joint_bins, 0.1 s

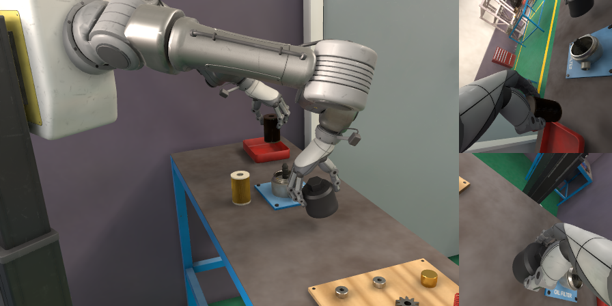R joints 41 72 -63 110 94 -66 -102, 505 -374 92, 30 -9 -95, -70 66 -28, 75, tips 11 6 134, 25 96 135, 7 99 135, -11 95 131. L joints 94 25 -130 75 -1 -4 91, 737 -36 162, 36 12 -93, -31 95 1, 45, tips 13 -18 134, 25 -78 136, 7 -81 136, -11 -74 131. Torso joints 798. Base. Camera -409 -979 624, 66 66 -35, 69 -72 -6

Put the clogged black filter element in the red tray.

128 128 128 128 128 128 128 147 128 128 128 128 128 128 128 128 128 128 128 128 123 129 128 117 131 135 125 74 128 128 128 128 128 128 128 128 128 128 128 128 128 128 128 128
